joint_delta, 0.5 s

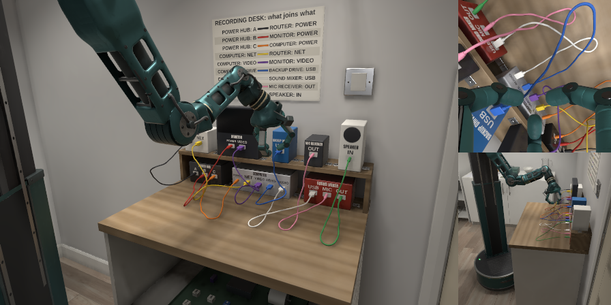R joints -52 26 88 -34 -77 -125, 458 378 196, 17 17 -97, -98 6 -16, 31, tips 0 -24 136, 21 12 136, -21 12 136. Torso joints 790. Base. Camera 261 -478 430, 8 96 -26, 100 -8 -2

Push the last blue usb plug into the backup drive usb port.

R612460668605388449528t500487507i512507508m488507508 B500500500
